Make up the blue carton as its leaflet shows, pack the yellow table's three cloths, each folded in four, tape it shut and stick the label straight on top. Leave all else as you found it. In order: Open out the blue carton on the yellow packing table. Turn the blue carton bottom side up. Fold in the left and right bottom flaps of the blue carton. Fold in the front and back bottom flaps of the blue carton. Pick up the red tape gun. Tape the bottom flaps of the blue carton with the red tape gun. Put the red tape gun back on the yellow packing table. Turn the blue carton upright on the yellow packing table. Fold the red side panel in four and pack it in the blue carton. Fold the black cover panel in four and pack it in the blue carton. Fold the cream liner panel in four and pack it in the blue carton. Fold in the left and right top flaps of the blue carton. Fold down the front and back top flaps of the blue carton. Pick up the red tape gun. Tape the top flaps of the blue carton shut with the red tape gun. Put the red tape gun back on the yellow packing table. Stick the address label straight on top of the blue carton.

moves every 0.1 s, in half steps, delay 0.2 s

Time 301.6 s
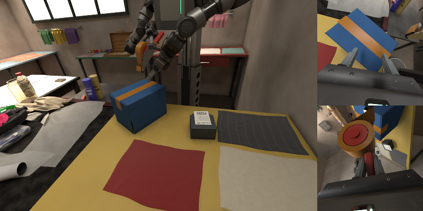C533 R485551504504541409538584539022e433565595 L483576437440578520529499596070e580492432

R422492523e376382559 L496494492
R397498527e373358567 L494492491
R384498528e401370584 L496494492
R406498528499500502500e445408581 L493490495
R410496529e464422585 L497488493
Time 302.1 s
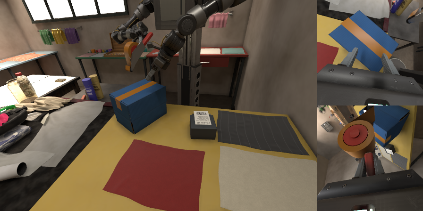C533 R465550510504539408538585538022e406538612 L482574435440577520529499596070e579490432

R410496529e479434588 L499490492
R411494528499500502500e488442585 L499490492
R407496527 L496492492
R407498527 L496492492
R409498528 L496492492
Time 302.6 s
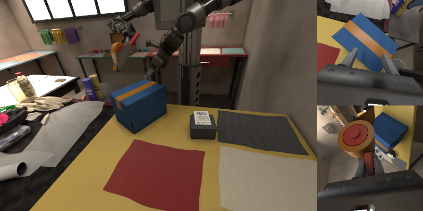C533 R442550516505540408537585538022e399520633 L481572433440577520529499596070e578488432

R409496528498500503500 L497490490
R411496528 L497490493
R410496526 L496490492
R410496526 L496492492
R409498528 L497492490
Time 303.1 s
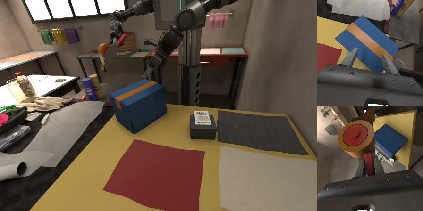C533 R418550523505539408537585538022e401510648 L480569431440577520529499596070e577487432

R409500528 L496490492
R409498528 L496490492
R411496528 L496490492
R411496528 L496490492
R421496525498500503500 L496490492
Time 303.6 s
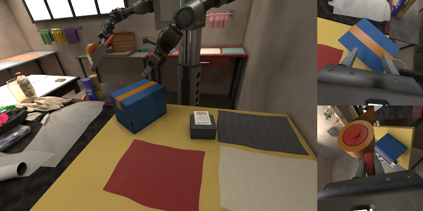C533 R393550531505539408537585538022e402505654 L478567428440577519529499596070e576486433

R451496514
hold
R503496500
hold
hold
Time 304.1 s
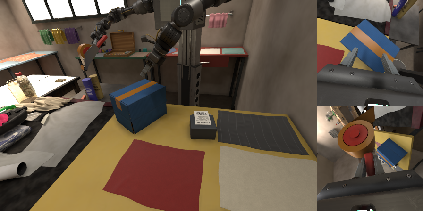C533 R384550533505539408536585538022e403505654 L477566427440578519529499596070e575486433

R502498501497500500500
B501500502
B505500509
B511500522
R502498494 L503502495 B518501536
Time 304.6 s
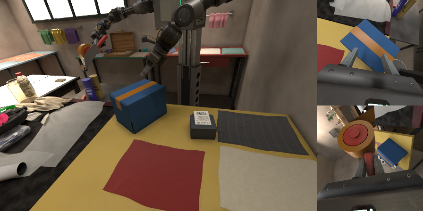C533 R384550532506539408536585538022e401505653 L479566427440578519529499596070e576486432

R501500488499498502500 B524501548
R502500487 L504506491 B530502557
B534502566
R502496497 L504500498 B538502572
B539503574
